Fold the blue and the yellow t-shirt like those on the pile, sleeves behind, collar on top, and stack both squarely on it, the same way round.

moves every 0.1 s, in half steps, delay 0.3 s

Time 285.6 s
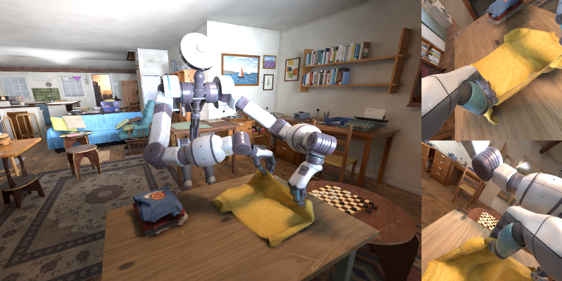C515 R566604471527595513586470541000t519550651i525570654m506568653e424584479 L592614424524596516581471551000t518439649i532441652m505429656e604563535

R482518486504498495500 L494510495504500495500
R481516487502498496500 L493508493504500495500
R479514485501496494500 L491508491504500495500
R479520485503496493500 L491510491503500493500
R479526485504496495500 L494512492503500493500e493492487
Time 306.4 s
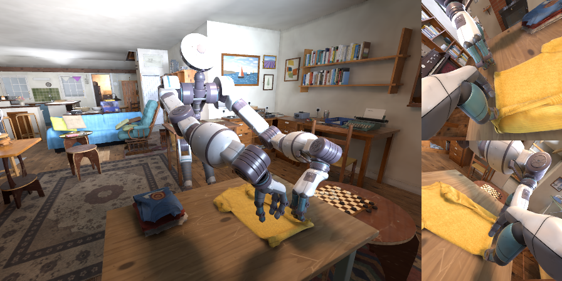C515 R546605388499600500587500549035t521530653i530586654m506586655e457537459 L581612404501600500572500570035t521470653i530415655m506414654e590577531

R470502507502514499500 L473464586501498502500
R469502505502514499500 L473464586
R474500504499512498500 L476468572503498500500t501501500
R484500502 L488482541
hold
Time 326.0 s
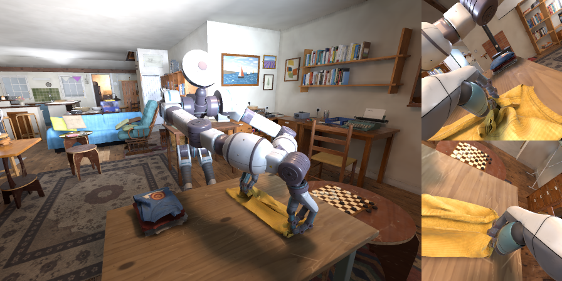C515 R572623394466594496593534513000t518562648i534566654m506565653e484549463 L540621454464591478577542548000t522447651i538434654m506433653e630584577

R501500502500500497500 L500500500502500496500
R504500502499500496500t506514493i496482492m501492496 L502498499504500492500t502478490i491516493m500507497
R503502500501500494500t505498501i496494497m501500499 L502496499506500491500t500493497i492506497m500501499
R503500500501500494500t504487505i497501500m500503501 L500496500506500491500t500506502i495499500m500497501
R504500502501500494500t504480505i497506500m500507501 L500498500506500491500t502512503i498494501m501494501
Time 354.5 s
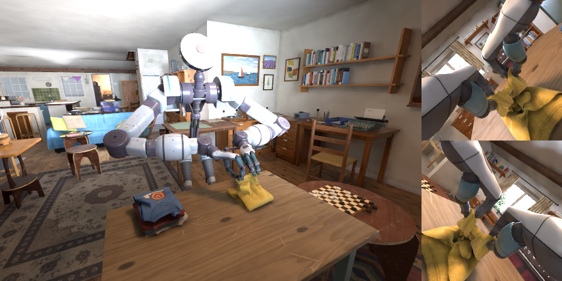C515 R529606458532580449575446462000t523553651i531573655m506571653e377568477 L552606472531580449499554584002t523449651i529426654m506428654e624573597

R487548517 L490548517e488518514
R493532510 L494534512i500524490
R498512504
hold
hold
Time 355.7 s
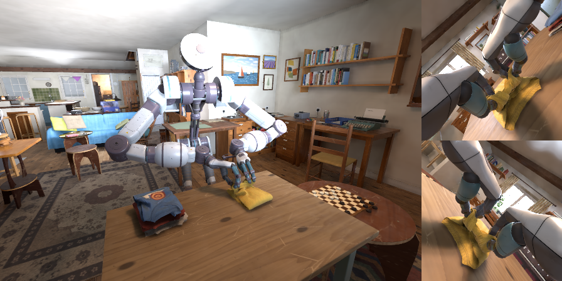C515 R526618462532579448575445463000t523553651i531574655m506571653e374574483 L549619477532579448500555583001t524449651i531426655m506428654e621577601

R496500505 L496500505
R493500510 L495500511
R492502513 L493502515
R492502513 L492502513
R492502513 L492502513
R491500511t502525488i498478491 L494502512t502473488i498522491
R493500507t501519492i498482493m500494497 L494502509t501479491i498518493m500507496
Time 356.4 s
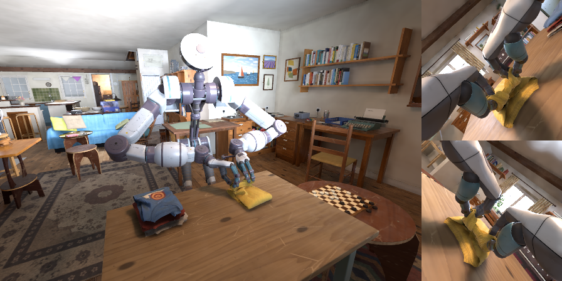C515 R524619465532579448575445463000t523553651i531574655m506571653e373575484 L548619479532579448500555583001t524449651i531426655m506428654e621577602

R496500505t501516494i498484494m500495498 L496500505t501482493i499517494m500507497
R498502504t500510497i499488496m500497499 L498500504503500500500t500487496i500514496m500505498
R498502504501500502500t499499500i499494498m500501500 L499502506t499499499i500506498m500501499
R498500504t499489502i500501500m500505501 L498500504t498509501i500499499m500496500
R498500504503500500500t499491502i500499500m500502501 L498500504501500502500t498507501i500501499m500498500
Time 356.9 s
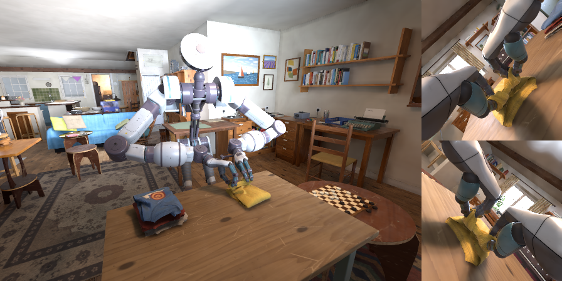C515 R523619467532579448575445463000t523552651i530574655m506571654e371575485 L546619481532579448500555584002t523450652i530426655m506428654e620578603

R495500506t499488501i500503500m500505501 L497500507t498510501i500497500m500495501
R494498509503500500500t499495501i500501500m500501500e496492495 L494500509501500502500m500497501
R493498510t500495500i500504500m500504500 L493500510503500500500t500507500i500495500m500495500
R493500510502500503500t501500500i500501500m500501500 L493500510504500502500t500501500i500498500m500499500
R493500510t500497500i500504500m500504500 L493500510t500502500i500496500m500496500
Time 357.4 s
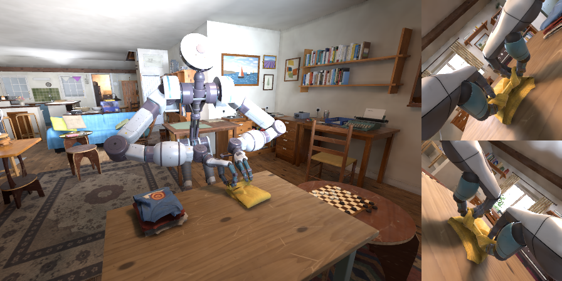C515 R522619469532580449575446462016t521539653i530575655m506576655e371574485 L545619483531580449499554584017t521461653i530424654m506424655e620578604

R494498509503500500500t500499500i500501500m500501500 L494498512501500502500t500501500m500498500
R494500512503500500500t500496500i500504500m500504500 L494498512503500500500t500505500i500495500m500494500
R494500512504500502500t500499500i500501500m500501500 L493498510503500500500t500502500i500499500m500499500e502496496
R493498510t500496500i500504500m500504500 L493500510503500500500t500504500i500496500m500496500
R493496507502500503500t500499500i500501500m500501500 L494496509504500502500t500501500i500498500m500499500
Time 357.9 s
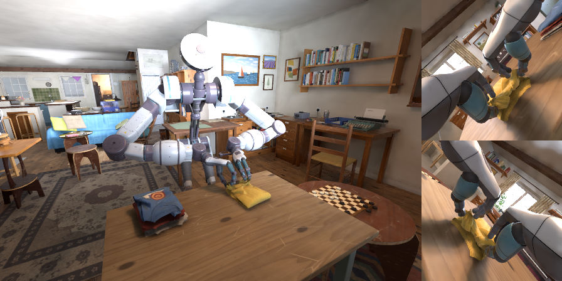C515 R520619472531582451576448460022t521537653i530579655m506579655e370574485 L544619486530582451499552586026t521465653i530419654m506419654e620578605

R495482506506500505500t500496500i500504500m500504500 L497482510506500505500t500505500i500495500m500495500
R495464504509500506500t500499500i500501500m500501500 L500464507510500507500t500501500i500499500m500498500
R494456502512500506500t500496500i500504500m500504500e502462472 L502458506512500506500t500504500i500497500m500496500
R494458499513500508500t500499500i500501500m500501500 L505458504513500508500t501502500i500499500m500499500
R501460477515500511500t500496500i500504500m500504500 L521458488517500510500t501503500i500497500m500497500
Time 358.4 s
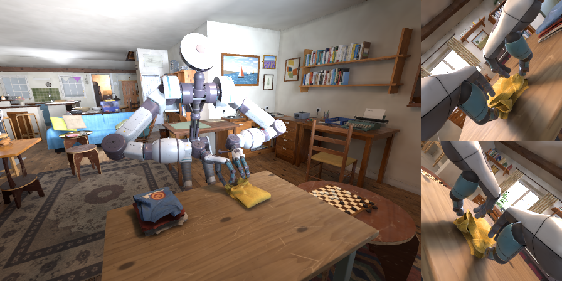C515 R518615474528585455577453458030t521533653i530583655m506583655e369571483 L542615489527585455497547588035t521470653i530414654m506414654e622576604

R507462455519500513500t500499500i500501500m500501500 L536462474520498510500m500499500
R513462443522500514500t500496500i500504500m500504500 L544462465523498511500t500502500i500498500m500498500e532444469
R513462443522500514500t500499500i500501500m500501500 L545462463524500512500i500498500
R511460443521500515500t500496500i500504500m500504500e526430454 L545460463521500512500t500502500m500498500
R510464449521500515500e527436458 L541464468520500510500
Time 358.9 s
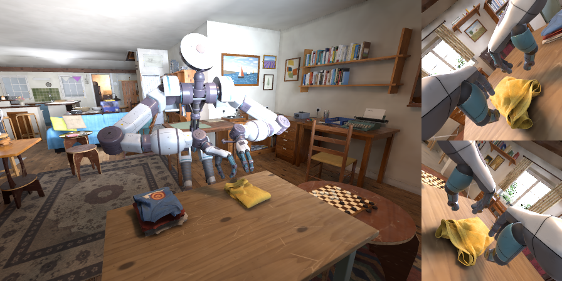C515 R518605467519593469581467452036t521530653i530586655m506587655e372558473 L548605486520593470493532594041t522473653i530411654m506411655e628566598

R507474468e518460477 L524476482513500508500
L510490493
R497500500500502500500
R498500501
R500500500500500500500
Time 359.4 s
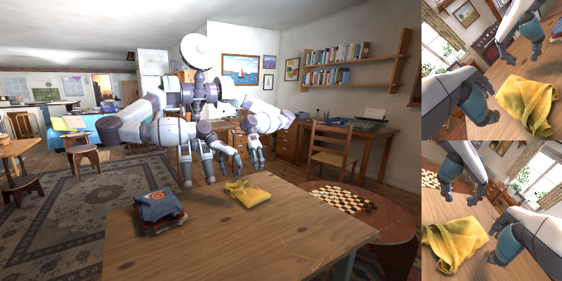C515 R520598457510598481584481449044t521526653i530590655m506590655e377545466 L556598480512598483491518598044t521474653i530410654m506410655e632556594

hold
L500502500
hold
hold
L498502501
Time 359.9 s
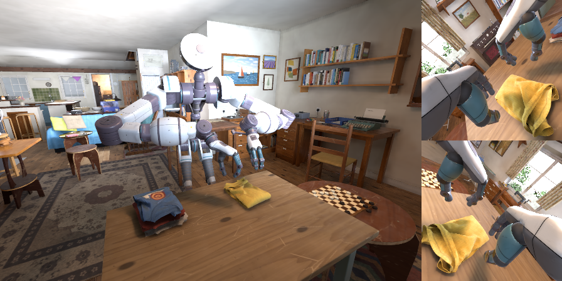C515 R520598457510598481584482448044t521526653i530590655m506590655e377545466 L556598480513598483491518598044t521474653i530410654m506410655e632556594

hold
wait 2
R517510483506502505500m500499500 L507510475507498503500t500499500i500501500m500501500
R536520464511504509500t501501500i500499500 L514520451515496507500
R546526454515506511500 L517528435516494508500t500497500
R546528454514506512500 L517528435516494508500t500493499i500503499m500502499
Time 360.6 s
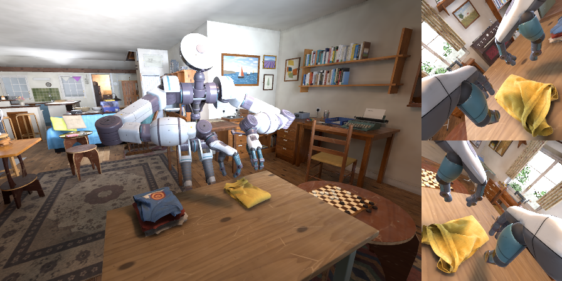C515 R520598457510598482584482448044t521526653i530590655m506590655e379545465 L556599480512598483491518598044t521474653i530410654m506410655e632557592

R544526458514504512500i500499500m500499500e564490476 L515526439516496508500t500499500i499500500m500501500e486508446
R541524458513504511500e564488479 L515522442516496508500t500496500i500503500m500502500
R541524458513506511500t500501500i500499500m500499500 L515522442515494507500t500503501i500499501m500500501
R541526458513506511500 L513526443515494507500i500500501
R533532467510504507500 L512532455512496506500i500499500
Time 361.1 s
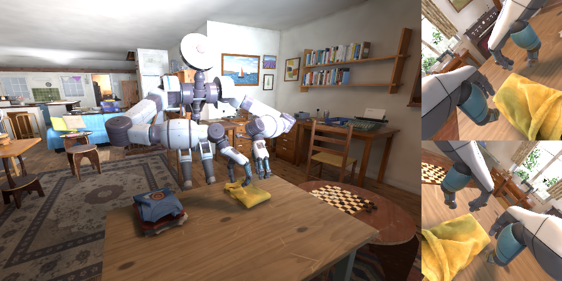C515 R531605446498600495582499443042t522527653i530589655m506589655e396544459 L560606464506600499486502599038t522470653i530412654m506411654e628561578

R522538479509502506500 L509538469509500506500t500501500
R515540487508500504500 L506540478506500505500
R515536487507500503500 L506538481505500504500
R510532490e517508500 L505532489
R502524496 L502524496
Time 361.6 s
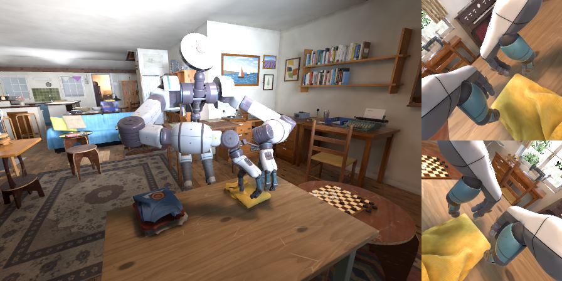C515 R539613439490599505580511441040t522528653i530588655m506588655e408545457 L563613453500599511483489598040t521472653i530412654m506411655e624564569

R500518500 L498520501500500500500
R500518503 L498518501
R500520500 L498520501e498502501
R500520500 L500520500e500500503
R500520500 L502520499
